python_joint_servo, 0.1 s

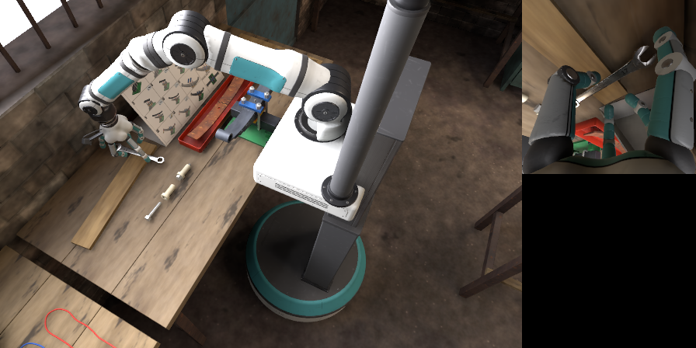R joints -18 63 69 -7 53 107, 681 182 915, -3 -11 -99, 10 -99 11, 56, tips 0 -34 147, 92 -30 143, 22 30 148, -22 30 148, -93 -30 143. Torso joints 811. Base. Camera -76 649 1923, 24 -48 -85, -90 -44 0
arm.servo_j([-0.320, 1.098, 1.196, -0.118, 0.917, 1.866])
arm.gripper.move(0.056)
arm.move_thumb(0.000, -0.034, 0.147)
arm.move_index(0.092, -0.030, 0.143)
arm.move_middle(0.022, 0.030, 0.148)
arm.move_ring(-0.022, 0.030, 0.148)
arm.move_little(-0.093, -0.030, 0.143)
torso.move(0.811)
base.move(0.000, 0.000, 0.000)

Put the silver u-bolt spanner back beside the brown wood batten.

arm.servo_j([-0.320, 1.082, 1.229, -0.115, 0.898, 1.853])
arm.gripper.move(0.053)
arm.move_thumb(0.000, -0.035, 0.147)
arm.move_index(0.082, -0.027, 0.147)
arm.move_middle(0.020, 0.028, 0.147)
arm.move_ring(-0.020, 0.028, 0.146)
arm.move_little(-0.082, -0.027, 0.147)
